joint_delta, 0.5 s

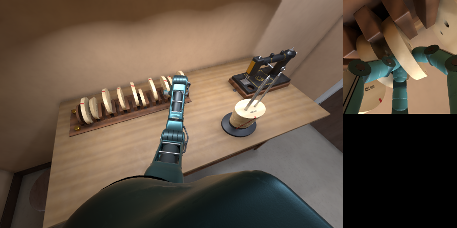R joints 44 42 70 -2 -90 -51, 596 -402 94, 81 -12 -58, 59 30 75, 9, tips 0 -6 152, 22 13 153, -5 3 151. Torso joints 610. Base. Head -36 54. Camera 90 -43 695, 48 -35 -81, -59 -81 0

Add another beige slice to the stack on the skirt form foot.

R557406772561387475523t500529478i462478471m533481468 B500500500
